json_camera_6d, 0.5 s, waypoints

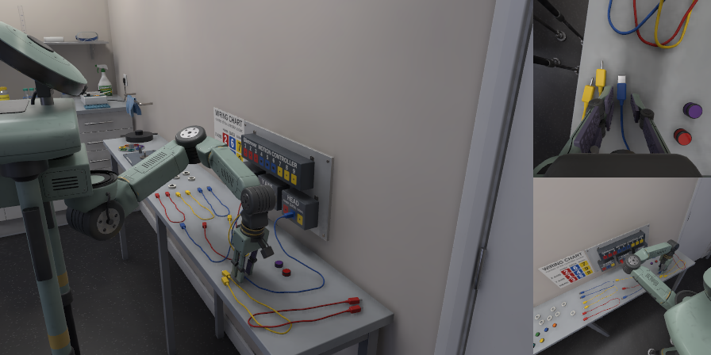R -64 262 1203, -17 84 51, 77 -21 61, 28. Base. Camera 678, 1 -94 -34
{"arm": {"position": [-0.064, 0.262, 1.203], "rotation": [-0.619, -0.498, 0.608, 0.766, -0.212, 0.607], "gripper": 0.028}, "base": [0.000, 0.000, 0.000]}

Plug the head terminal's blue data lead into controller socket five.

{"arm": {"position": [-0.063, 0.264, 1.203], "rotation": [-0.619, -0.498, 0.608, 0.766, -0.212, 0.607], "gripper": 0.000}, "base": [0.000, 0.000, 0.000]}
